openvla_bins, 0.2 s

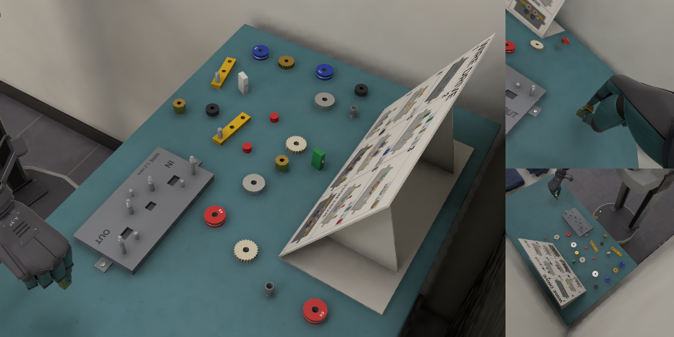R -282 149 874, 0 63 77, 83 43 -35, 0, tips 15 41 121, 16 62 122, 7 32 70, -8 29 64, -17 31 56. Base. Camera 890, 1 -63 -77

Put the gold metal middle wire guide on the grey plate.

127 129 127 128 128 128 0 128 128 128 128 128 128 128 128 128 128 128 128 128 128 128 125 141 128
